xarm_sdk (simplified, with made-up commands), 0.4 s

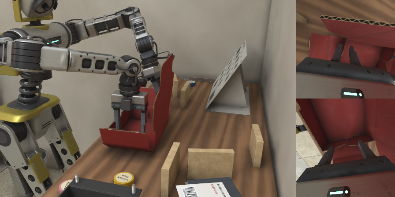R 511 -169 83, 1 0 -100, 100 9 1, 76. L 537 82 116, 35 -7 -93, 8 -99 11, 23. Base. Camera 869 -1007 515, -31 89 -34, 94 33 0
right.set_servo_cartesian([510.8, -168.9, 82.6, 179.6, -0.1, 95.0])
right.set_gripper_position(587)
left.set_servo_cartesian([536.5, 81.8, 116.1, 173.5, -20.2, 6.9])
left.set_gripper_position(178)
base.move(0.0, 0.0, 0.0)

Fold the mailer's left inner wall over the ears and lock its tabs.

right.set_servo_cartesian([511.5, -169.5, 65.8, 180.2, -0.3, 95.0])
right.set_gripper_position(600)
left.set_servo_cartesian([491.6, 129.4, 158.7, 174.6, -10.7, 6.7])
left.set_gripper_position(232)
